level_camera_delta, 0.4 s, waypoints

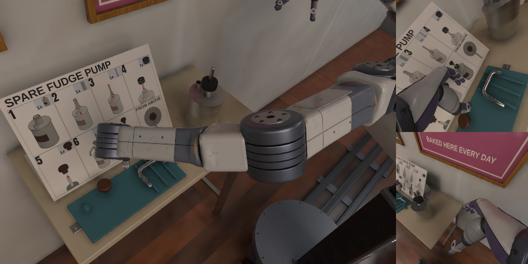R 368 440 901, -19 89 -42, -83 8 55, 96, tips 15 -12 123, 21 106 124, 4 106 125, -13 107 122, -28 104 102. L -106 695 483, 1 100 0, 17 0 -99, 53, tips 15 -13 124, 24 -81 125, 7 -81 125, -10 -40 66, -21 -39 60. Base. Camera 796, 10 76 64, 99 -13 0

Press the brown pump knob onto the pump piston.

R500501500500501500500 L458530455499435501499t500500500i500501500m500500500r500500499l500499499 B500501500
